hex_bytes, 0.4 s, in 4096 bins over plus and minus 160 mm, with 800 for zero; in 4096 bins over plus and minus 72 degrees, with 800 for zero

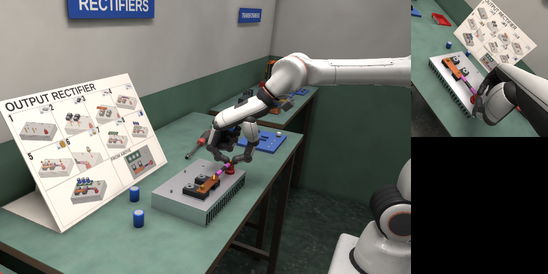R 92 402 860, 0 100 1, -99 0 12, 0, tips 25 51 155, 27 78 158, 9 62 105, -14 57 94, -30 55 84. Base. Camera 476, 2 36 93, 100 -6 0

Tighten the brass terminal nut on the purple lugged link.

7FD8048038017FF84FFFF80084D7E28037F57E38017FF7DD8028047E27F98027E4800800800
